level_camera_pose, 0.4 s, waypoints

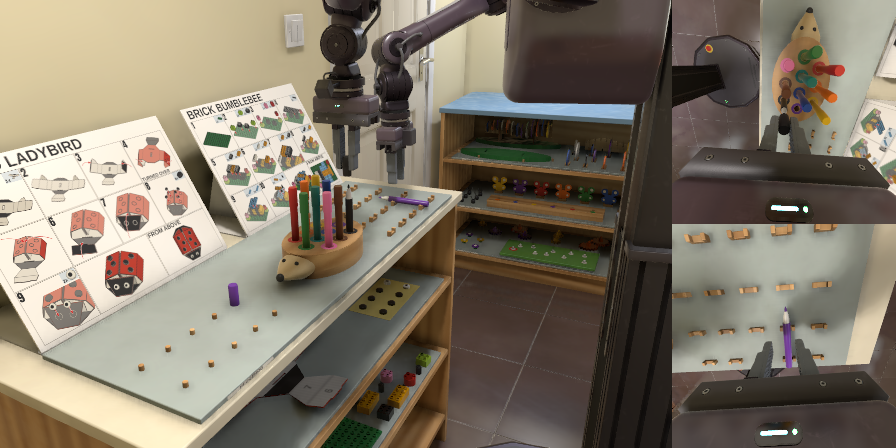R 128 387 1281, 2 100 -3, 47 2 88, 32. L 11 276 1014, 0 100 0, -87 0 49, 15. Base. Camera 468, -1 36 93, 100 3 0
R532597570502600497547502588032 L503569503500600500413500549015 B500500500

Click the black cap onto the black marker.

R532597572506600497549500587032 L503569504500600500413500549000
